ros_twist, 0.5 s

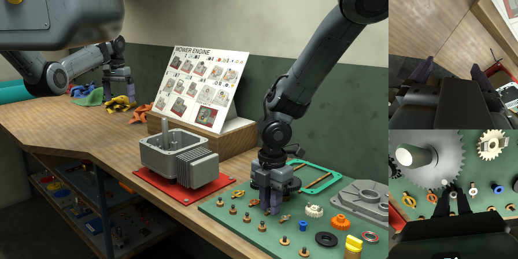R 247 -407 33, 0 0 -100, -50 -87 0, 22. L 590 229 193, 0 0 -100, 0 -100 0, 94. Base. Camera -512 -499 521, 88 34 -34, 34 -94 -4

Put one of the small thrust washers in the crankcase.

right_twist: {linear: {x: 0.000, y: 0.000, z: 0.052}, angular: {x: 0.02, y: 0.01, z: 0.00}}
right_gripper: {position: 0.013}
left_twist: {linear: {x: 0.000, y: 0.000, z: 0.000}, angular: {x: 0.00, y: 0.00, z: 0.00}}
left_gripper: {position: 0.094}
cmd_vel: {linear: {x: 0.000, y: 0.000}, angular: {z: 0.000}}
